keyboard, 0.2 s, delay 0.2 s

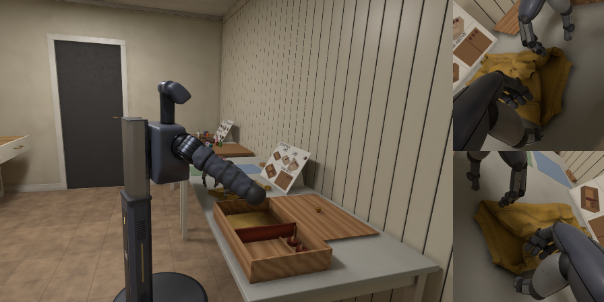R 21 554 1465, -4 100 8, 21 -8 98, 44, tips 15 17 124, 21 76 125, 4 76 125, -12 77 121, -28 78 109. L -79 555 1582, 7 100 -6, -99 8 14, 44, tips 15 -17 125, 21 -76 125, 4 -76 125, -13 -77 122, -28 -79 109. Base. Camera 605, 1 21 98, 100 -4 0

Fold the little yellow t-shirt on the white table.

R> f9 x1 L> f9
